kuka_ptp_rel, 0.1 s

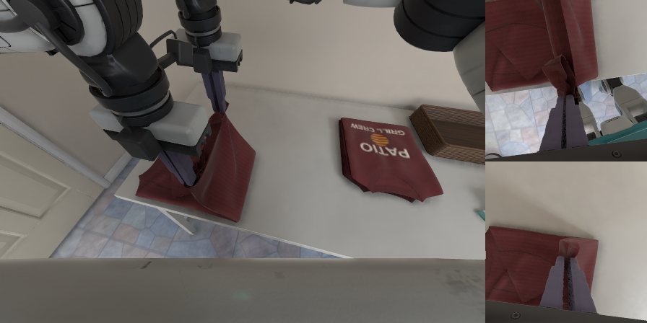R joints 114 -7 -106 59 -67 86 -103, 519 64 1039, 12 -4 -99, -25 -97 0, 8. L joints 108 37 -84 128 -69 94 -101, 303 111 1029, 1 -1 -100, -24 -97 0, 2. Torso joints 355. Base. Head 0 55. Camera 142 0 1313, 57 0 -82, 0 -100 0

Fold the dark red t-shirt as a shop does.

R: PTP_REL {A1 -0.63, A2 -1.37, A3 -0.15, A4 -1.55, A5 -0.35, A6 -0.20, A7 -0.10}
R: GRIP(4.6)
L: PTP_REL {A1 -0.65, A2 1.11, A3 -0.37, A4 0.29, A5 -0.61, A6 0.08, A7 -0.91}
L: GRIP(1.0)
